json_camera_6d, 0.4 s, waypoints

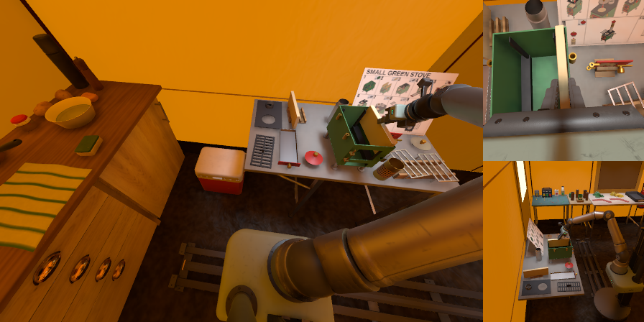R 577 -162 664, 5 2 100, 100 7 -5, 16. Base. Camera 667, 0 -57 -82
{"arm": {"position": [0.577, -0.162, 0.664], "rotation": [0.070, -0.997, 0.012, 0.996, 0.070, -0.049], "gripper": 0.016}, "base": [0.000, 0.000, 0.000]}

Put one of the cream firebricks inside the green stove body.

{"arm": {"position": [0.577, -0.159, 0.668], "rotation": [0.071, -0.997, 0.012, 0.996, 0.070, -0.051], "gripper": 0.030}, "base": [0.000, 0.000, 0.000]}
